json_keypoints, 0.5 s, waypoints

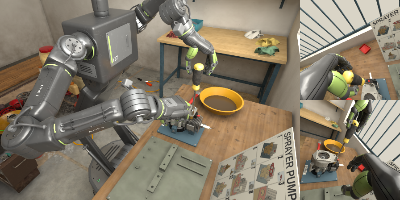R 435 -186 1043, -1 34 -94, 52 81 29, 46, tips 15 16 124, 24 78 125, 7 77 125, -10 41 66, -21 39 60. L 458 -30 1149, 0 0 -100, -92 -40 0, 46, tips 15 -16 124, 21 -78 125, 4 -77 126, -12 -77 122, -28 -79 109. Base. Camera 604 -639 1476, -40 70 -60, 87 48 -2
{"right": {"points": [435.8, -227.1, 1155.4, 417.9, -212.7, 1033.1, 452.1, -159.5, 1052.2], "thumb": [15.0, 16.4, 124.4], "index": [23.5, 77.6, 125.3], "middle": [6.7, 77.4, 125.0], "ring": [-9.7, 40.7, 65.5], "little": [-21.1, 38.7, 59.7]}, "left": {"points": [458.8, -30.3, 1269.2, 427.9, -43.4, 1149.3, 488.7, -17.0, 1149.1], "thumb": [15.2, -16.3, 124.1], "index": [20.8, -77.8, 125.4], "middle": [4.2, -77.4, 125.7], "ring": [-12.2, -77.5, 121.7], "little": [-27.7, -79.5, 109.4]}, "base": [0.0, 0.0, 0.000]}

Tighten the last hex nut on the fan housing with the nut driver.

{"right": {"points": [436.5, -226.6, 1155.2, 418.6, -212.1, 1032.9, 452.7, -159.1, 1052.0], "thumb": [15.5, 15.9, 124.1], "middle": [6.7, 78.1, 124.8], "ring": [-9.8, 40.8, 65.1], "little": [-20.8, 38.8, 59.7]}, "left": {"points": [460.6, -31.9, 1269.9, 448.2, -61.8, 1149.7, 471.4, 0.3, 1150.1], "thumb": [15.2, -16.4, 124.1], "middle": [4.1, -78.0, 125.3], "ring": [-12.2, -77.1, 121.7], "little": [-27.6, -79.6, 109.4]}, "base": [0.1, 0.0, 0.000]}
